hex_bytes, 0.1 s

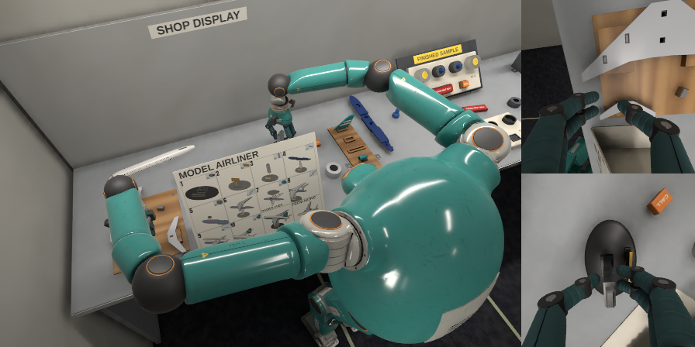R 47 850 807, 3 100 -2, 82 -4 -57, 22, tips 0 -20 145, 12 19 146, -12 19 146. L -342 829 397, 1 100 -6, -18 6 98, 25, tips 0 22 145, 12 -21 147, -12 -21 147. Base. Camera 930, -3 80 60, 100 3 0

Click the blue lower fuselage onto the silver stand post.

7FF8077C9800800800BEA8007B27FC80084B80080084B800800800800800800800CC5800800800800800800800800800800800800
